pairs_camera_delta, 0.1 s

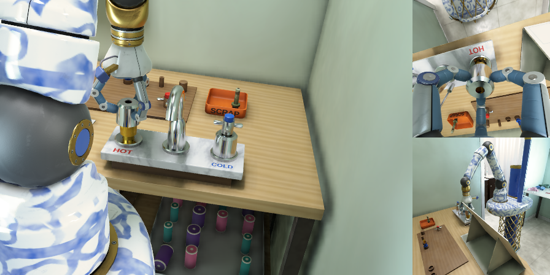R -159 -52 842, -10 84 53, -62 -47 64, 40, tips 0 -30 133, 24 13 132, -23 13 132. Base. Camera 1372, 10 -85 -52

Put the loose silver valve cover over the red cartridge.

position x=+0 y=+1 z=+2 grip=-15 thumb thumb_x=+0 thumb_y=+7 thumb_z=-2 index index_x=-11 index_y=-5 index_z=-5 middle middle_x=+11 middle_y=-5 middle_z=-5 | base forward=+0 left=+0 turn_left=+0.0
